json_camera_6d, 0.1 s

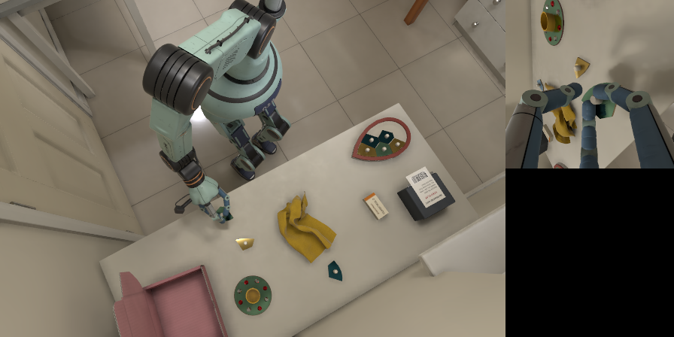R -99 147 1091, 43 73 52, -12 -53 84, 15, tips 0 -19 147, 13 6 146, -12 6 146. Base. Camera 1933, 0 -26 -97
{"arm": {"position": [-0.099, 0.147, 1.091], "rotation": [-0.893, 0.428, 0.137, -0.125, -0.528, 0.840], "gripper": 0.015, "thumb": [0.000, -0.019, 0.147], "index": [0.013, 0.006, 0.146], "middle": [-0.012, 0.006, 0.146]}, "base": [0.000, 0.000, 0.000]}

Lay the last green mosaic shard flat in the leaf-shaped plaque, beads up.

{"arm": {"position": [-0.042, 0.120, 1.095], "rotation": [-0.833, 0.530, 0.156, -0.188, -0.537, 0.822], "gripper": 0.000, "thumb": [0.000, -0.019, 0.146], "index": [0.007, 0.005, 0.143], "middle": [-0.007, 0.005, 0.143]}, "base": [0.000, 0.000, 0.000]}
